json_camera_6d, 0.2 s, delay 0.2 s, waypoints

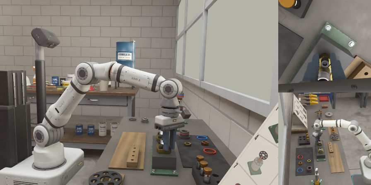R 114 206 819, -2 99 13, -82 6 -57, 20. Base. Camera 397, 2 -99 -13
{"arm": {"position": [0.114, 0.206, 0.819], "rotation": [0.569, 0.113, -0.814, -0.822, 0.059, -0.566], "gripper": 0.020}, "base": [0.000, 0.000, 0.000]}

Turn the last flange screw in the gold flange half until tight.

{"arm": {"position": [0.118, 0.206, 0.821], "rotation": [0.910, 0.069, -0.408, -0.414, 0.111, -0.903], "gripper": 0.010}, "base": [0.000, 0.000, -0.001]}
